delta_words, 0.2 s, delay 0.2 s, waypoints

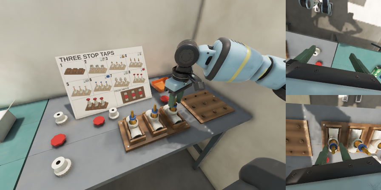R 137 328 363, 0 100 -1, -79 -1 -61, 37. L -320 251 12, 0 100 0, -93 0 -37, 110. Base. Camera 1246, 0 62 78, 100 0 0

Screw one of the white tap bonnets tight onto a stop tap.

R left 15 up 65 away 1 tipaway 1 open 16 L right 0 B500500500
